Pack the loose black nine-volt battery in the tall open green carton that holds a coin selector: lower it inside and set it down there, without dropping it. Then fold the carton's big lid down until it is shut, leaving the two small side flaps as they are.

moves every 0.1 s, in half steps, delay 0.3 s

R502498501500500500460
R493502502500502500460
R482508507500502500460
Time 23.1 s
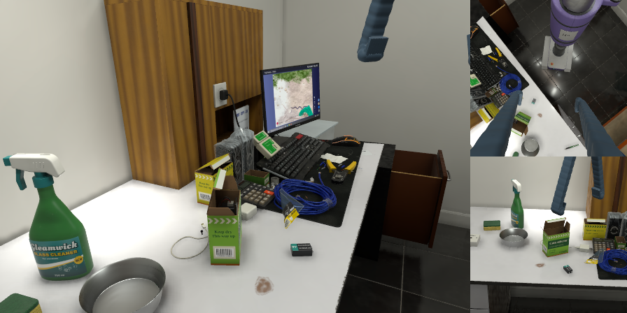C521 R571516377500600500529500404190e668363389

R464522515500504500466
R443534522500508500500
R428544526500510500500
R422546527502512501500
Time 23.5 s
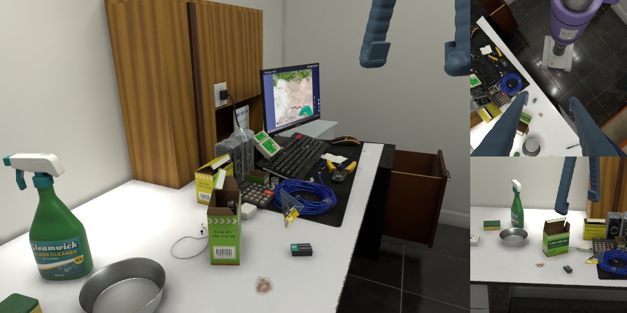C521 R567518379500600500527500404136e663364389

R423546529500512503500
R423546529500510503500
R422548531502510504500
R421548528502512504500
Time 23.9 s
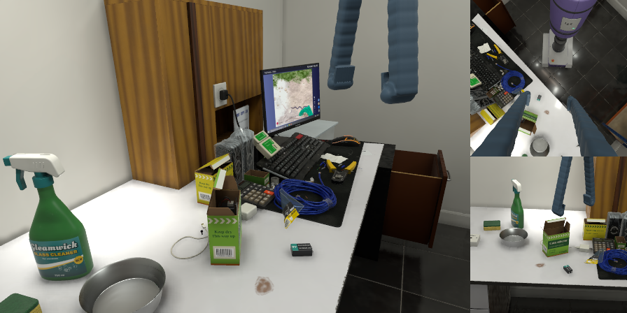C521 R551529385501600499519499402135e644372391

R424544528502512504500
R422546531501512506500
R423548529501510506500
R423546529502510504500
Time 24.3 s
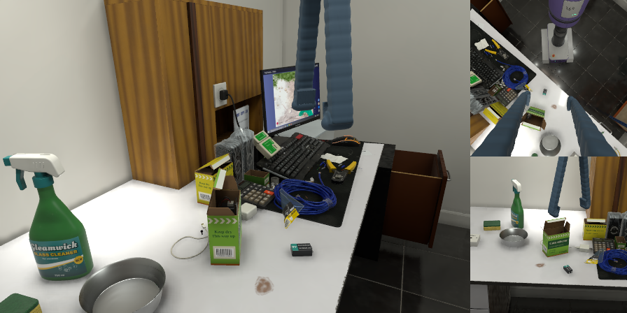C521 R533540391502600500510499401135e626382393

R421546528502512504500
R423546529500512503500
R428542529499510504500
R435538523501508506500
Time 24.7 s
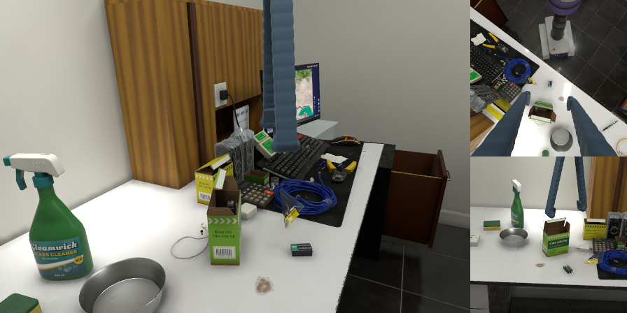C521 R515551398502600500502500400135e609395396

R454526518502506504500
R470516513502504504500
R484506508
hold
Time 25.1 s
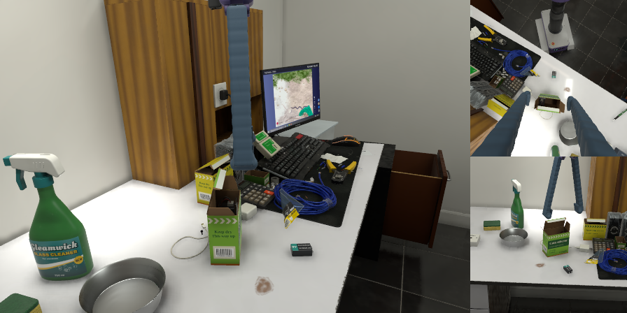C521 R500560404502600500495500400135e597408399

hold
R503496500
hold
hold
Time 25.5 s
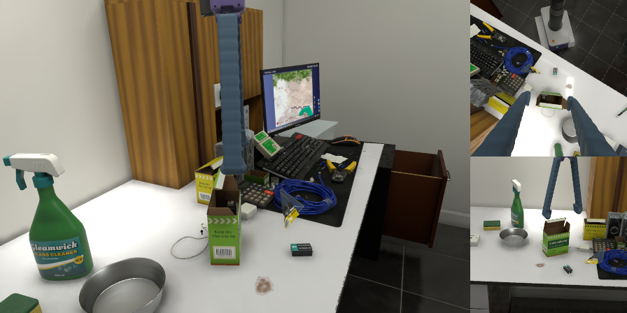C521 R499561404500600500494500400135e596409399

R502496501500502500500
R502496501500502500460
R502500497500500500460
R503504492500500500460
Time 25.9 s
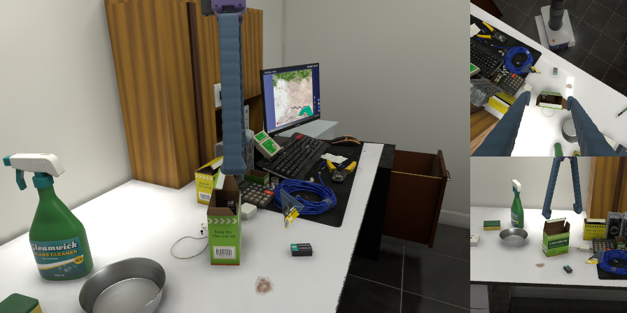C521 R499561404500600500494500400135e597409399

R503512482500500500460
R502522474500500500460
R502532471499500502460
R504542475499498502460
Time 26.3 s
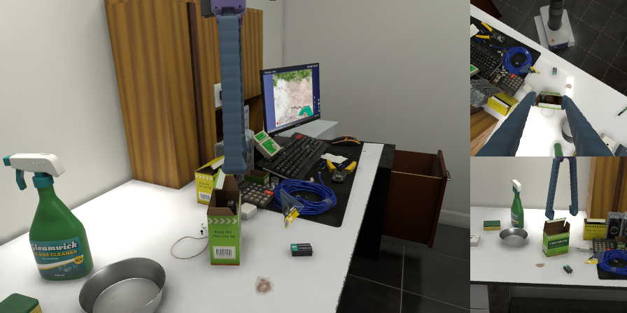C521 R499563402500600500494500400077e596410398

R504548485500500500461
R500556493500500500500
R490550500
R478530503
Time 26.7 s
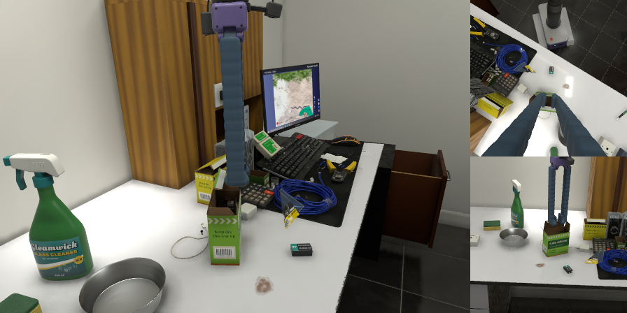C521 R499572397500600500494500400000e593414395

R468512503
R463502502
R465498504
R465496504
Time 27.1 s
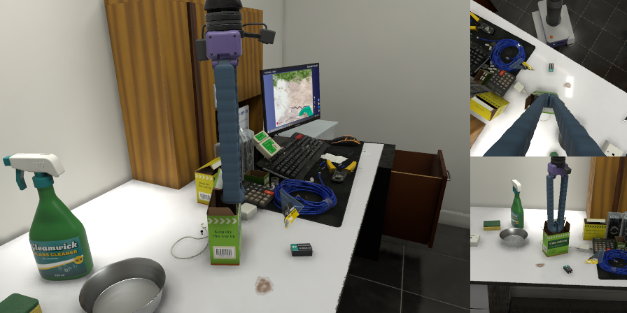C521 R495581397501600500494500400000e588421395

R480500503
R506502499
R518510499
R518522499
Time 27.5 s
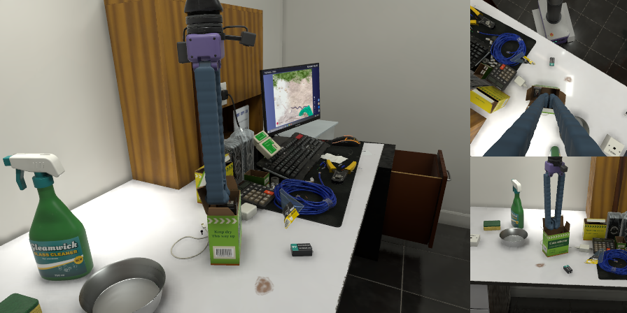C521 R488582398501600500494500400000e584427396

R510534500
R504536501
R503536500
R502538501
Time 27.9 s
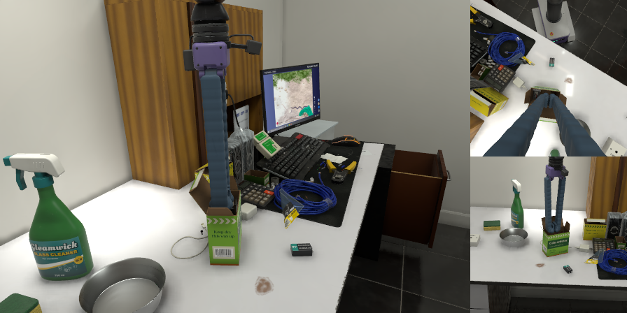C521 R491588397500600500494500400000e584427396

R500536500
R502530501
R503522500
R503512500
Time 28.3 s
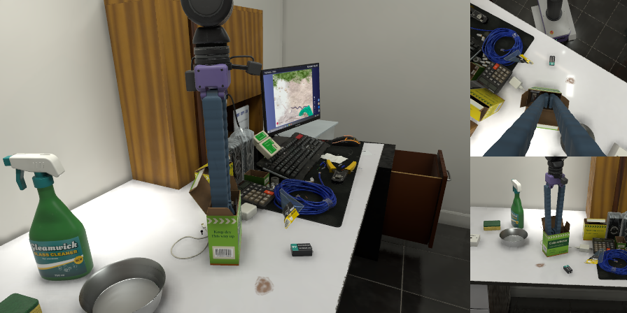C521 R491596397500600500494500400000e581432396

R502504501
R502498501
hold
hold
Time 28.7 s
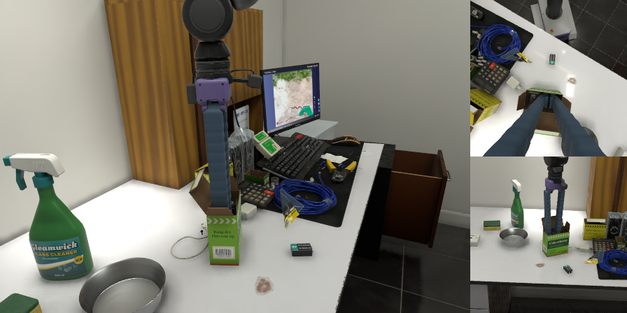C521 R491600397500600500494500400000e580434396

hold
hold
R503494500
hold
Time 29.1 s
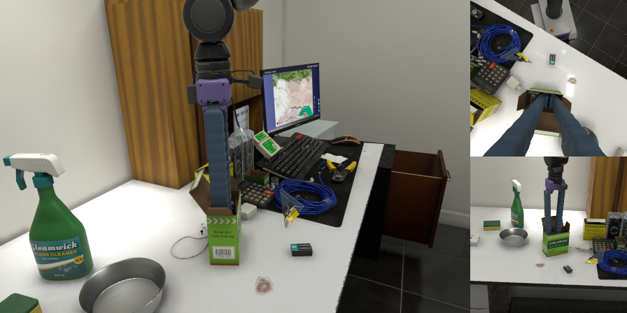C521 R491600397500600500494500400000e580433396

R502494501
hold
hold
hold
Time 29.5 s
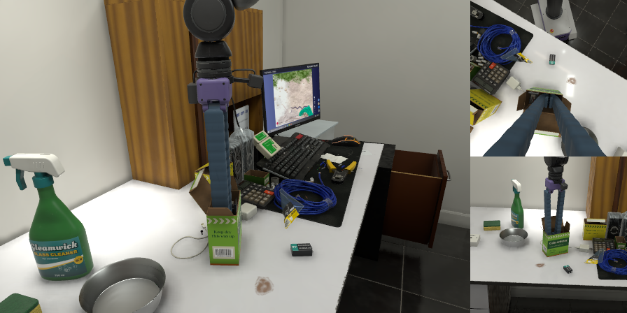C521 R491599397500600500494500400000e580433396

R502496501500500500517
hold
hold
R503496500
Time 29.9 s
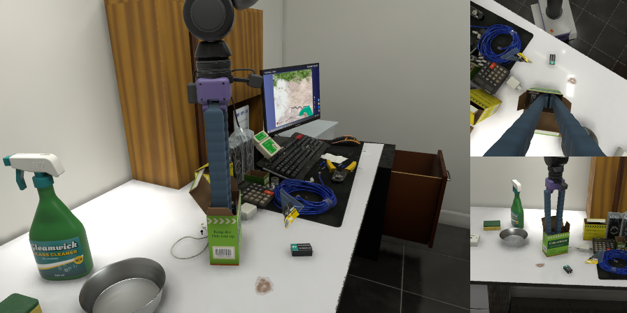C521 R491599398500600500494500400000e580433396

hold
hold
hold
R502496501500500500494
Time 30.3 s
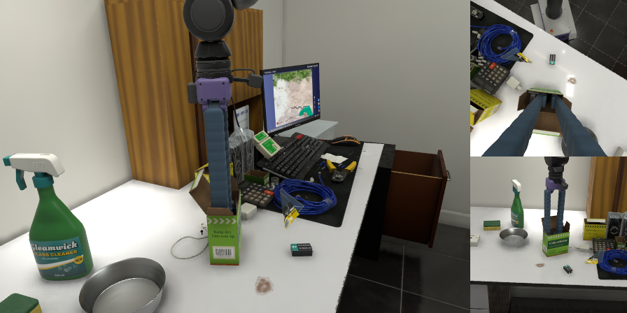C521 R491599397500600500494500400015e580433396

hold
hold
R501496498
hold
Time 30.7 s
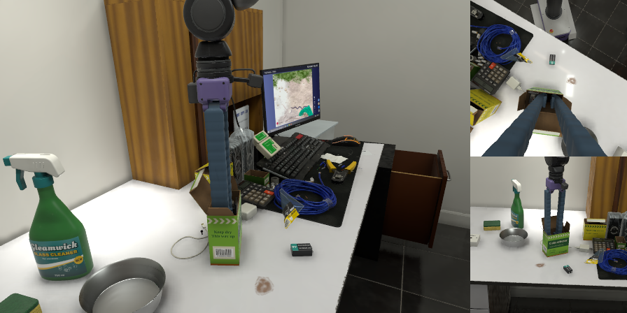C521 R491599398500600500494500400008e581433396

R502488501
R502478501
R502462501
R502448501
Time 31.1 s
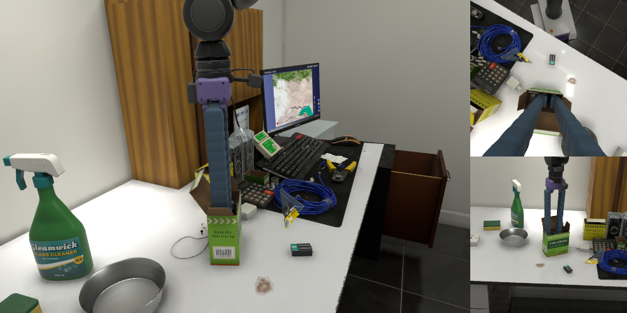C521 R491599397500600500494500400008e581433396

R503434500
R503424500
R507416500
R510418500
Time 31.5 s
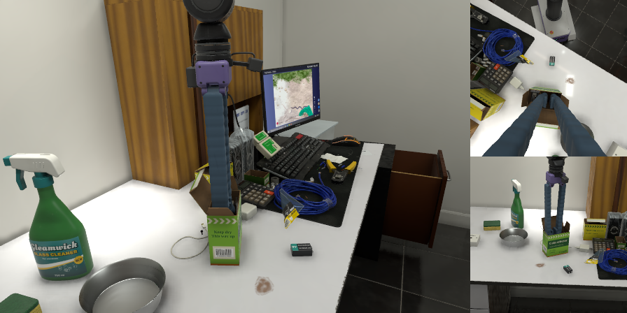C521 R491588398500600500494500400008e584427396

R510448500
R503482500
hold
hold
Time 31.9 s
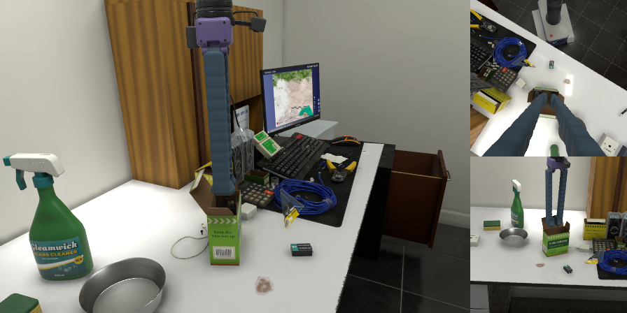C521 R492573397499600500494500400008e589419396

R527492500501500508540
R550490500501498516540
R567480498500498520540
R568484499500498523540
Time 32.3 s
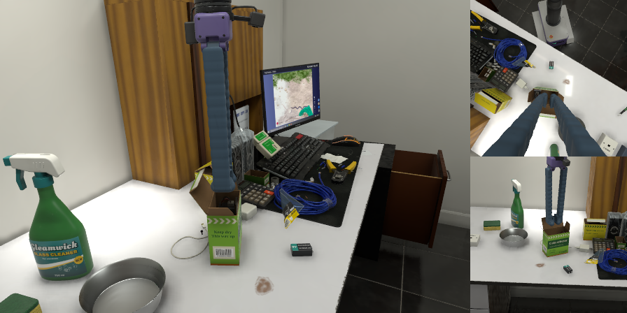C521 R494574397498600500494500400008e592416396

R571490499502496521540
R577498498500496520526
R578512499500498520500
R576532499500498520500
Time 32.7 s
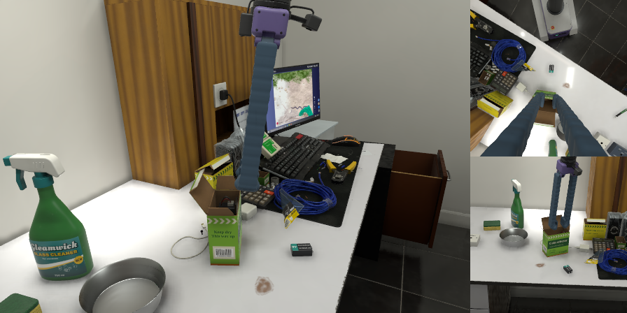C521 R509571397480598501496500400049e610395395

R572552497501498518500
R562570497500498517500
R552580497499498514500
R543576500500498513500
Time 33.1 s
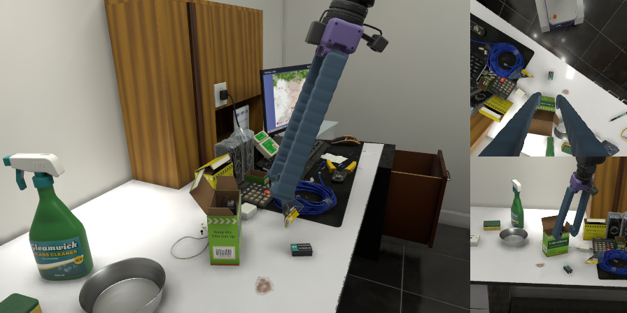C521 R525578397463593501498500400055e619387395

R537566498500498513500
R527548498500498510500
R518530499501500506500
R510512500500500503500
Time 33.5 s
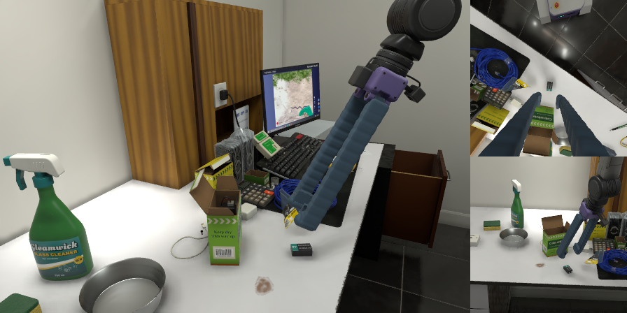C521 R536597396452588500500500400055e608396395

R504502501
hold
hold
hold
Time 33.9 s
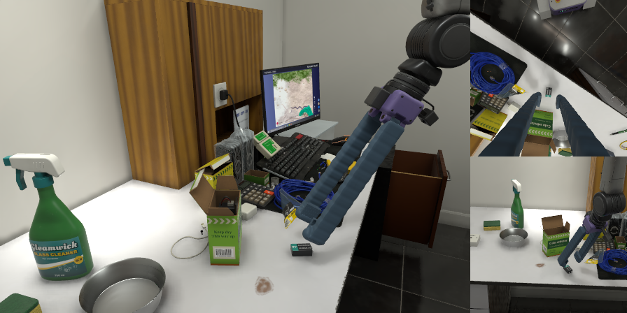C521 R537600396450586500500500400055e604401395

R499510502
R496524502500502500500
R492538501
R490544503
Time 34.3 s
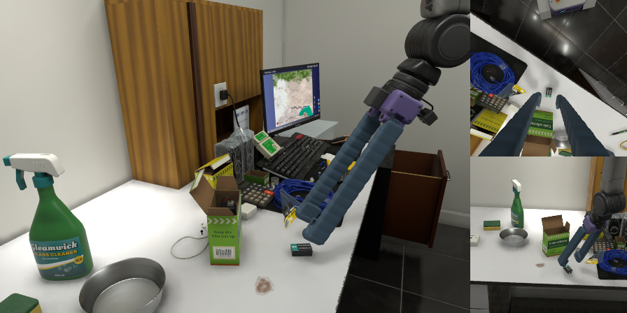C521 R537600396450587500500500400055e603402395

R493538502
R496528502
R500518500
R502516501
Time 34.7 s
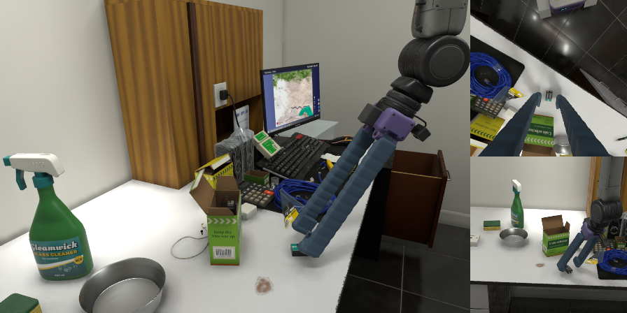C521 R535610397450587501499500400055e595410395

R500512500
R500506500500502500500
hold
hold
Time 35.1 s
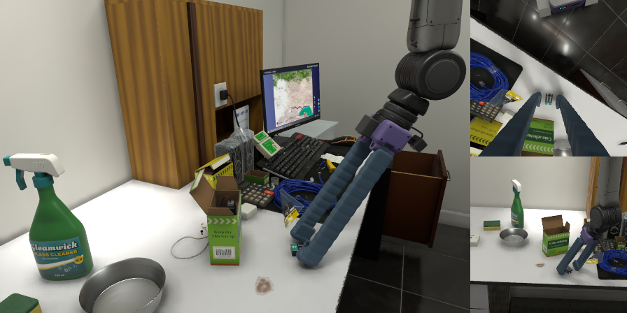C521 R535613397450587501499500400055e593414396

R500506500500500500490
R500506500500500500490
R500506500500500500490
R499508502500502500490
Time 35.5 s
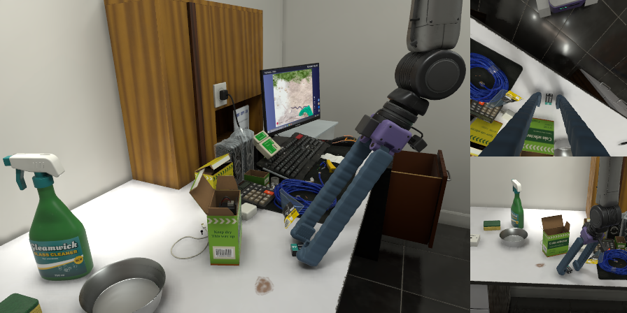C521 R535613397450587501499500400048e593414396

R499508502500502500490
R499508502500500500460
hold
hold
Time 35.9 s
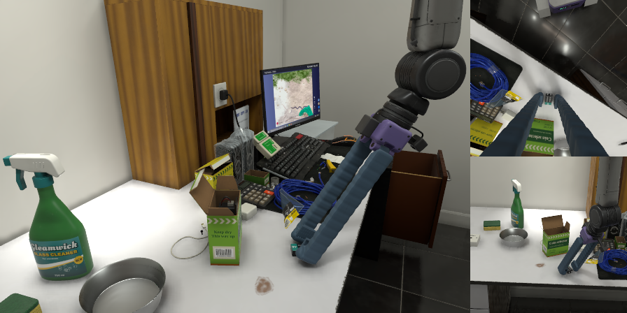C521 R535613396450587501498500400040e593414395

hold
hold
hold
hold
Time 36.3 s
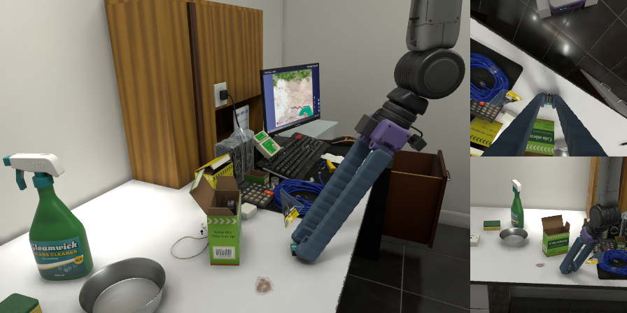C521 R535613397451587501499500400024e593414395

R498500499500500503500
R501492498502500501500
R503486500505492496500
R503480500508482489500
R500484500509478484500
R500488500510476483500
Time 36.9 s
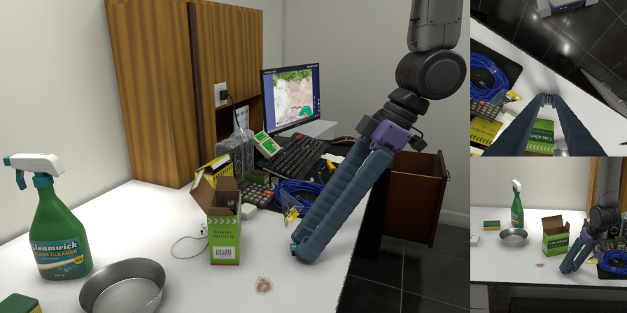C521 R535613397450587502499501400024e594412395

R503490500512474481500
R503488500512474481500
R503488500509474482500
R501490498507474480500
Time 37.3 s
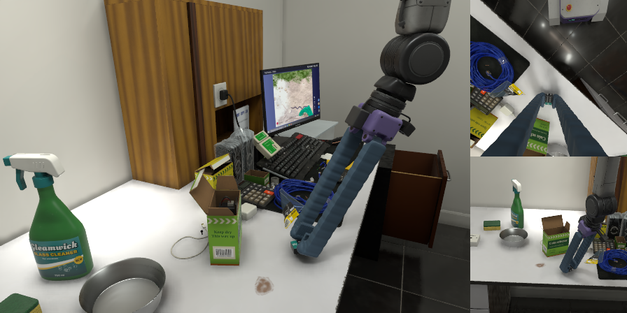C521 R535610396461592501518508402024e599407395

R502492501507474480500
R503492500507474480500
R503492500509472482500
R502494501509472482500
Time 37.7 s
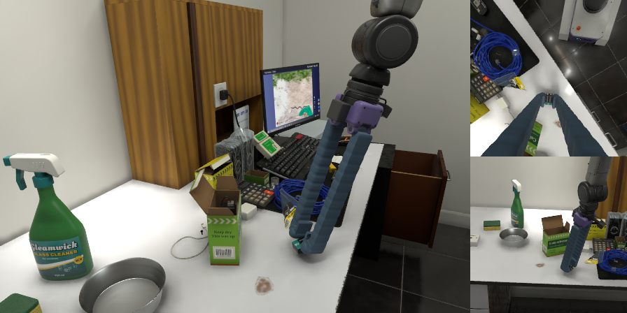C521 R535608396476597500538510408024e600405395

R502494501508472483500
R503494500508472483500
R503492500508470483500
R503494500508470483500
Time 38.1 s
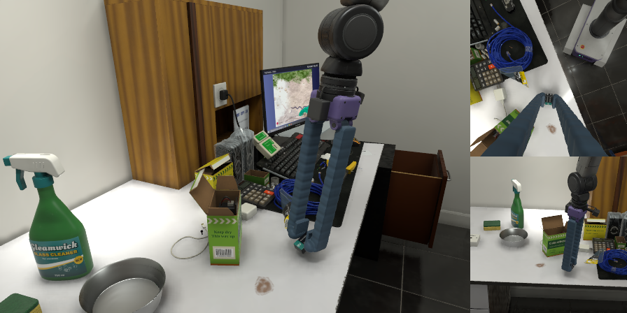C521 R536608396490600503558508419024e597408393

R502496501509472484500
R503494500510472487500
R501494498513470490500
R502496501516470492500
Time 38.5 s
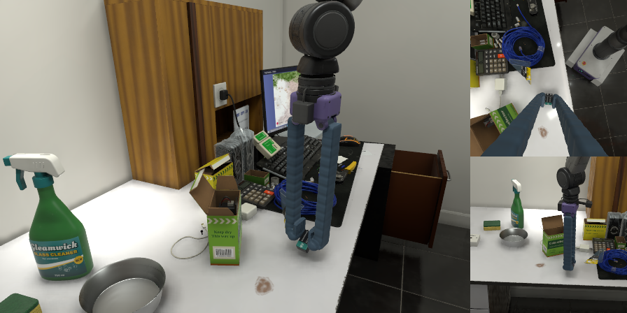C521 R536607396503600507576503435024e593413389

R503496500518472493500
R502496501519472494500
R500496500519472494500
R500496500520472493500
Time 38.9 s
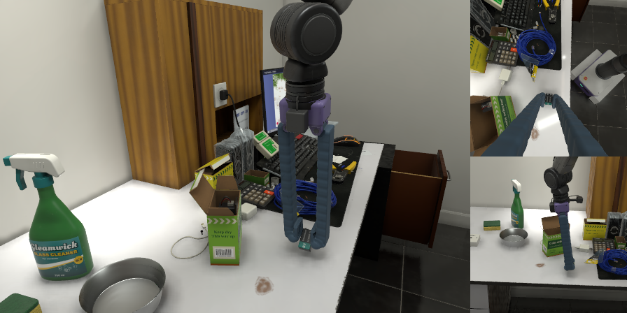C521 R536607396508598519589501454024e591417381

R502496501519472494500
R503496500519470494500
R503496500520470497500
R500496500520472500500
